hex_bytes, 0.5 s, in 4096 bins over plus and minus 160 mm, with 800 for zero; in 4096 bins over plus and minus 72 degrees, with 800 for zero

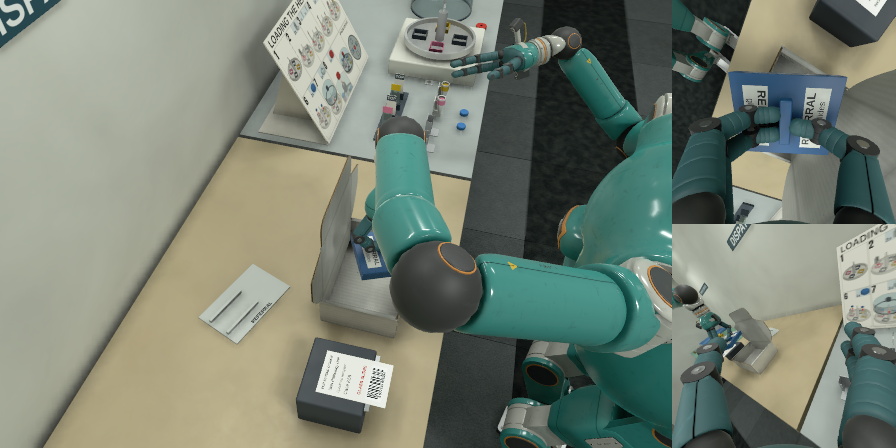R 303 688 1057, -92 7 -38, -32 44 84, 126, tips 0 -75 146, 12 74 147, -12 74 147. L 90 757 614, -1 100 -5, -98 -2 -18, 7, tips 0 13 128, 12 -11 131, -12 -10 130. Base. Camera 925, 0 75 66, 100 0 0

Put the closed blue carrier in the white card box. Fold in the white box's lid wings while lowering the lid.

80080080080080080000080080080080080080080080080061E896AC28067AAA73FFF800800800800800800800800800800800800
